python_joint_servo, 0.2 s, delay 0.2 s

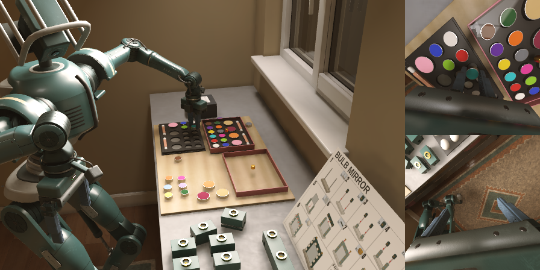R joints 25 100 -5 111 -73 105 -159, 321 -451 319, 0 0 -100, 0 -100 0, 110. L joints 54 89 -76 99 -94 69 -105, 348 508 58, -1 0 -100, 90 -44 -1, 28. Torso joints 371. Base. Camera 754 -1053 878, -20 86 -48, 98 21 -3
right.servo_j([0.442, 1.753, -0.095, 1.939, -1.281, 1.833, -2.784])
right.gripper.move(0.110)
left.servo_j([0.940, 1.557, -1.318, 1.727, -1.644, 1.209, -1.840])
left.gripper.move(0.028)
torso.move(0.371)
base.move(0.000, 0.000, 0.000)

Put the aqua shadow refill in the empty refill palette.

left.servo_j([0.926, 1.548, -1.328, 1.717, -1.651, 1.185, -1.839])
left.gripper.move(0.025)
